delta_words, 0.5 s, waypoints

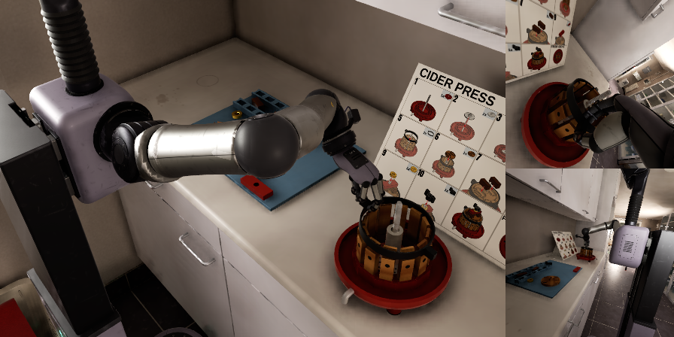R 170 724 782, 6 100 -8, 62 -10 -78, 21, tips 13 21 104, 20 55 106, 6 55 106, -9 36 47. Base. Camera 868, -4 63 78, 100 7 0

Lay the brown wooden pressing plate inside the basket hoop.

R right 0 tipaway 0 open 9t500497500i500505500m500505500r500499504 B500500500
